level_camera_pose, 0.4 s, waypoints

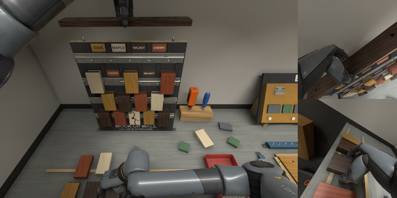R -142 646 185, -1 99 -15, -99 1 14, 37, tips 16 10 124, 27 81 125, 6 45 64, -13 42 57. L -74 98 525, 0 100 0, 0 0 -100, 52, tips 17 -11 124, 27 -80 125, 6 -80 125, -16 -80 121. Base. Head 0 40. Camera 677, 0 64 77, 100 0 0
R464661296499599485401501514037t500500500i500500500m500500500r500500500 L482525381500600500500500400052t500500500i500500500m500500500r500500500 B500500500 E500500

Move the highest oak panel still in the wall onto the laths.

R465653297499599488401501514039t501499500i500503500m500499505r500499504 L482524381500600500500500400037t502472495i501515498m500509498r498503500
